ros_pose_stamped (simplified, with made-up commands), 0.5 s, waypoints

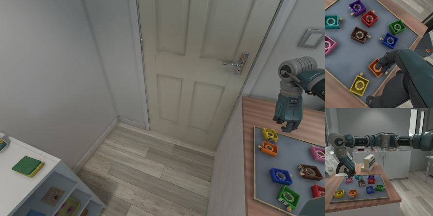R 306 -657 998, 20 -46 -86, -76 48 -44, 59, tips 15 10 125, 24 84 125, 6 84 125, -10 40 66, -21 39 60. Base. Head -23 42. Camera 127 -40 1430, 68 -28 -67, -39 -92 -1
pose: {position: {x: 0.3059, y: -0.6571, z: 0.9977}, orientation: {x: 0.439, y: -0.859, z: 0.262, w: 0.015}}
gripper: {position: 0.0590}
thumb: {thumb_x: 0.0149, thumb_y: 0.0100, thumb_z: 0.1247}
index: {index_x: 0.0235, index_y: 0.0839, index_z: 0.1253}
middle: {middle_x: 0.0063, middle_y: 0.0841, middle_z: 0.1250}
ring: {ring_x: -0.0098, ring_y: 0.0400, ring_z: 0.0660}
little: {little_x: -0.0214, little_y: 0.0389, little_z: 0.0596}
base: {forward: 0.0000, left: 0.0000, turn_left: 0.000}
head: {pan: -0.396, tilt: 0.738}

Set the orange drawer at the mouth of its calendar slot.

pose: {position: {x: 0.3087, y: -0.6550, z: 0.9983}, orientation: {x: 0.440, y: -0.858, z: 0.262, w: 0.015}}
gripper: {position: 0.0592}
thumb: {thumb_x: 0.0150, thumb_y: 0.0099, thumb_z: 0.1247}
index: {index_x: 0.0243, index_y: 0.0840, index_z: 0.1253}
middle: {middle_x: 0.0063, middle_y: 0.0838, middle_z: 0.1254}
ring: {ring_x: -0.0097, ring_y: 0.0406, ring_z: 0.0653}
little: {little_x: -0.0214, little_y: 0.0395, little_z: 0.0591}
base: {forward: 0.0006, left: 0.0006, turn_left: 0.005}
head: {pan: -0.824, tilt: 0.824}
